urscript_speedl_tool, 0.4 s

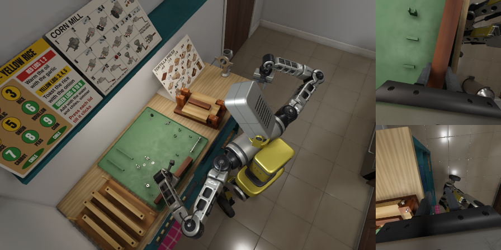R 357 1062 860, -1 100 0, 90 0 -43, 34. L -193 1233 345, 20 94 26, 80 0 -60, 34. Base. Camera 1279, -8 87 49, 100 9 0

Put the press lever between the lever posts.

speedl(in_tool([0.000, 0.000, 0.000, 0.00, 0.00, 0.00]), a=5) # right
rq_move(177) # right
speedl(in_tool([0.195, -0.059, -0.019, 0.15, -0.11, -0.59]), a=5) # left
rq_move(255) # left
set_base([0.000, 0.000, 0.000])
